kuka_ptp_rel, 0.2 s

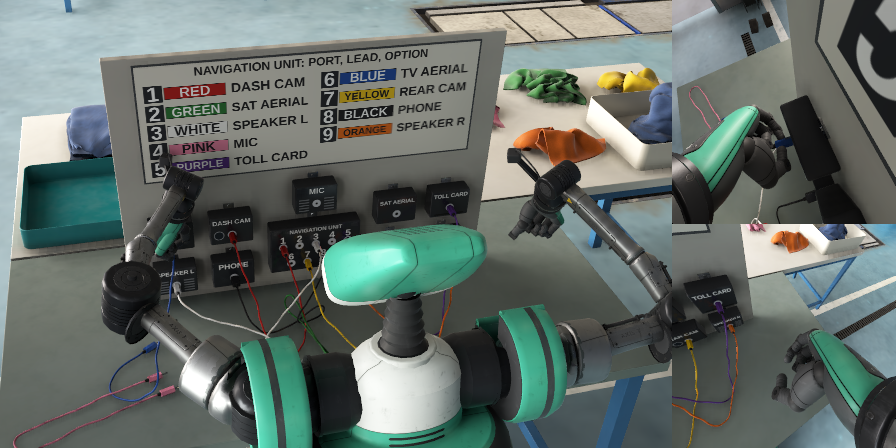R joints 143 92 -108 117 -98 91 -97, 455 -391 258, 12 40 -91, 62 -75 -25, 9, tips 18 30 106, 17 65 108, 7 43 74, -10 40 66, -22 39 59. L joints 114 42 -101 69 -99 87 -51, 665 297 181, 32 -38 -87, 5 -91 41, 0, tips 14 -37 104, 18 -58 107, 6 -45 63, -11 -43 55, -22 -42 50. Torso joints 203. Base. Camera -828 367 1272, 79 -23 -57, -25 -97 3

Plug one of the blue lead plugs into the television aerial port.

R: PTP_REL {A1 0.07, A2 0.12, A3 0.08, A4 0.17, A5 0.00, A6 0.11, A7 0.03}
R: GRIP(9.6)
L: PTP_REL {A1 -0.07, A2 -0.18, A3 0.02, A4 -0.27, A5 -0.01, A6 -0.09, A7 -0.06}
L: GRIP(0.5)
